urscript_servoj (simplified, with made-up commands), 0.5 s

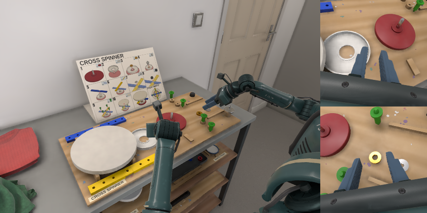R joints 44 42 -40 105 -131 68 16, 576 -178 77, 62 32 -71, 46 -89 0, 47. L joints 36 39 -34 113 -134 63 13, 552 137 97, 67 -44 -60, -55 -84 0, 23. Torso joints 335. Base. Camera 92 531 588, 64 -54 -54, -63 -78 3
right: servoj([0.7656, 0.7323, -0.7000, 1.8389, -2.2898, 1.1812, 0.2799])
right: rq_move(147)
left: servoj([0.6360, 0.6866, -0.5998, 1.9761, -2.3465, 1.1047, 0.2291])
left: rq_move(202)
set_torso([0.335])
set_base([0.000, 0.000, 0.0000])

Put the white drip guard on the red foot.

right: servoj([0.7584, 0.7325, -0.7023, 1.8378, -2.2944, 1.1732, 0.2797])
left: servoj([0.6082, 0.6765, -0.6135, 1.9442, -2.3692, 1.0581, 0.2101])
